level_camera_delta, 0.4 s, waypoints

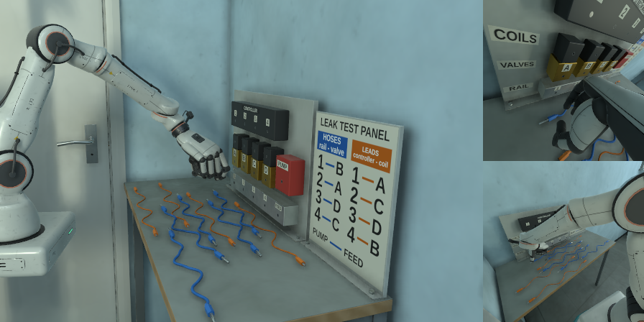R -101 376 1427, 11 97 21, 87 0 -49, 18, tips 24 39 155, 24 94 157, 9 62 105, -14 57 94, -30 56 85. Base. Camera 436, 0 21 98, 100 -2 0

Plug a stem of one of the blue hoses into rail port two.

R500526500500498500501t500500499i500500500m500500500r500501500l500500500 B500499500
